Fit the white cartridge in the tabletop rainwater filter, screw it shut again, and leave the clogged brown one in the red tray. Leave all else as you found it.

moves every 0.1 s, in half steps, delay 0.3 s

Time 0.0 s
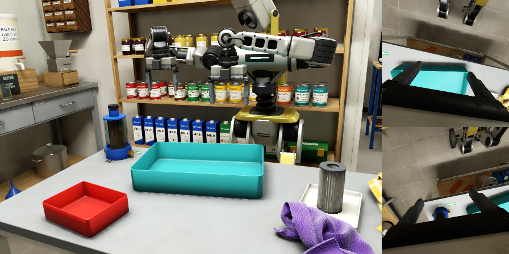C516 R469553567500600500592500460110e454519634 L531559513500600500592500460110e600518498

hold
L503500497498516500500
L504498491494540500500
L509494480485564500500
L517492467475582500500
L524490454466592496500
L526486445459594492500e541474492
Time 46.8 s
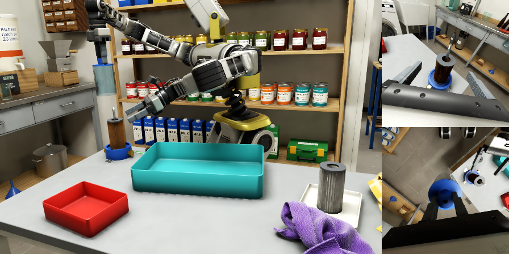C516 R411523565500600500563500422034e435493628 L439570526411539475473500596110e513530475

L444536484
L452528486
L464520489
L471516493
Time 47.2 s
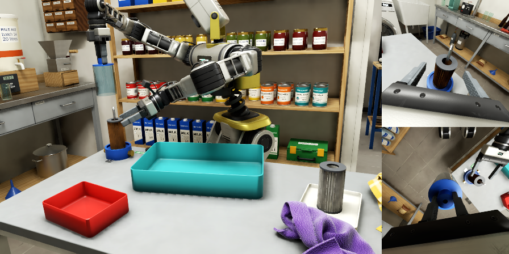C516 R411523565500600500563500422034e435493628 L431574524411539475472500596090e511532476

L479510495
hold
L498500500
L500500500500500500460
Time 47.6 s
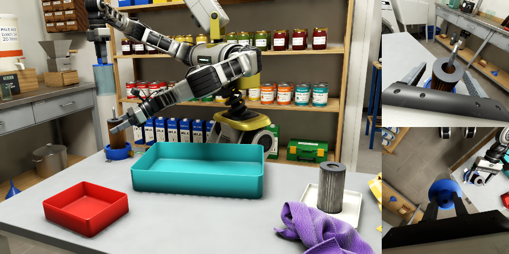C516 R411523565500600500563500422034e435493628 L422580521411539475473500596090e509535478

L500500500500500500460
L500500500500500500460
L500500500500500500490
L500500500500500500490
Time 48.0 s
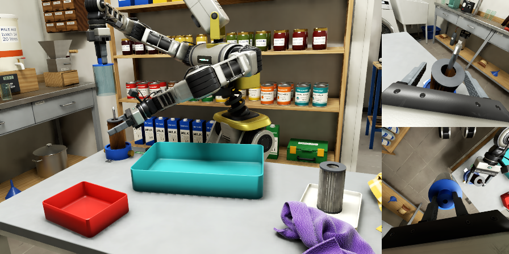C516 R411523565500600500563500422034e435493628 L421580521411539475473500596075e508535479

L500500500500500500490
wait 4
L500486500
L500470500
L500448500
L502430500e504452493
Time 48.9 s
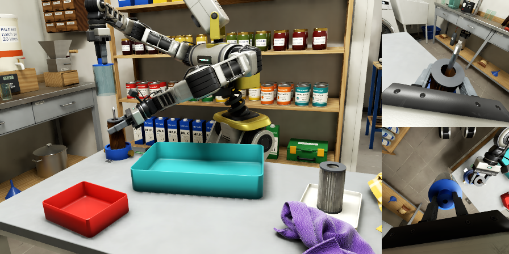C516 R411523565500600500563500422034e435493628 L421580521411539475473500596056e508535479

L500410498
L500398500
L500394500
L500398500
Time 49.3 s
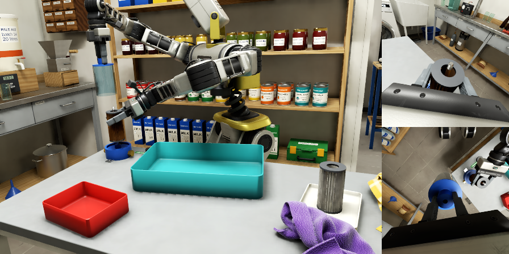C516 R411523565500600500563500422034e435493628 L421570521411539475473500596056e509528478

L500410500
L499426496
L500448469
L503468439
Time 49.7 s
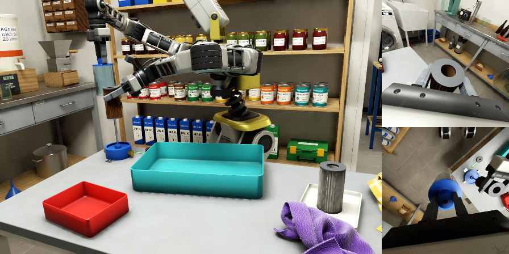C516 R411523565500600500563500422034e435493628 L421548521411539475473500596056e512516477

L504490412500496500500
L503504398500490500500
L505514392500486500500
L507516392500484500500e547512479
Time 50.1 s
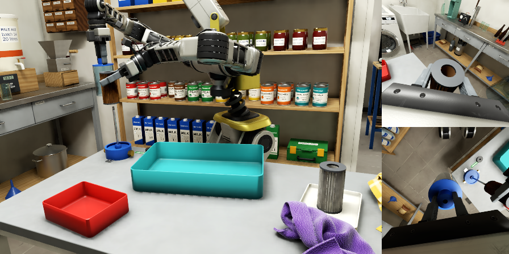C516 R411523565500600500563500422034e435493628 L421536514412539475473500596056e518510474

L507518392500484500500e539510485
L507518392498484500500e534510488
L507518390500482500500
L507516390500482500500
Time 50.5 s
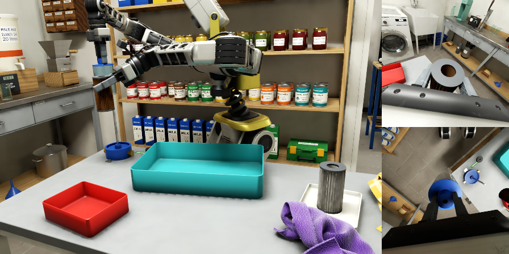C516 R411523565500600500563500422034e435493628 L422538491414539467464500593056e529513469

L507516392500484500500
L507516392500484500500
L507516392500482502500
L507518392500482502500
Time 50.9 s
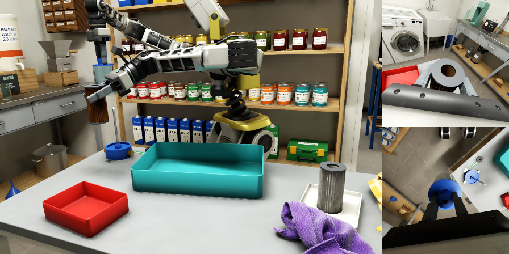C516 R411523565500600500563500422034e435493628 L424542468419539456452500588056e536516466

L506518394500484500500
L508520397500484500500
L508534403500482500500
L506550411498482500500e472516505
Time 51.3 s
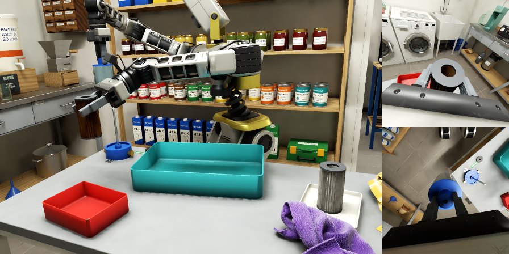C516 R411523565500600500563500422034e435493628 L425546444425539446441500581056e538519465

L505570433498488500500
L503578457
L501568480
L499546496
